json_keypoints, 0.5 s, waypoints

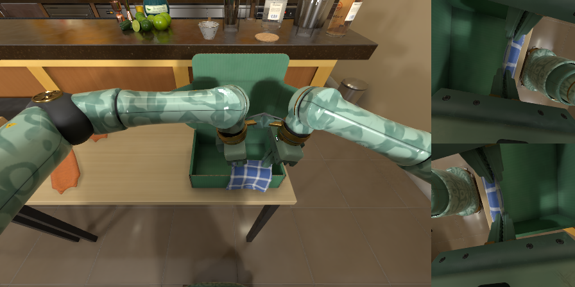R 458 -149 129, 4 22 -97, 100 1 5, 3. L 459 -70 132, 5 -23 -97, -100 1 -5, 4. Base. Head 0 49. Camera 179 0 530, 66 0 -75, 0 -100 0
{"right": {"points": [452.5, -175.8, 245.9, 446.0, -149.1, 128.6, 469.3, -148.8, 129.6]}, "left": {"points": [453.3, -42.4, 248.9, 447.1, -70.2, 131.7, 471.1, -70.4, 133.0]}, "base": [0.0, 0.0, 0.000], "head": [-0.001, 0.849]}

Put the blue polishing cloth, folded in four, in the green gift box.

{"right": {"points": [513.3, -174.4, 198.4, 522.0, -147.7, 81.1, 546.3, -147.4, 85.6]}, "left": {"points": [513.1, -40.8, 199.9, 521.5, -68.5, 82.7, 546.5, -68.6, 87.3]}, "base": [-0.1, -0.1, 0.000]}
